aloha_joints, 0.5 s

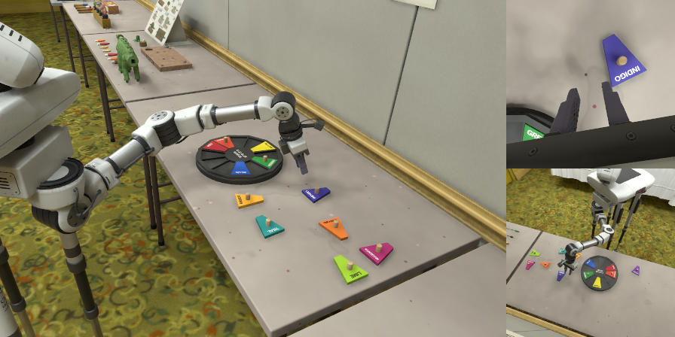R joints -68 102 78 70 91 87 -23, 824 351 76, 32 13 -94, 34 -94 -1, 31. Torso joints 463. Base. Camera 766 -713 715, -8 85 -53, 99 11 4
[-1.185, 1.774, 1.359, 1.217, 1.597, 1.514, -0.403, 0.28, 0.463, 0.000, 0.000, 0.000]

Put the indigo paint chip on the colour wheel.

[-1.027, 1.769, 1.405, 1.101, 1.631, 1.482, -0.442, 0.28, 0.463, 0.000, 0.000, 0.000]
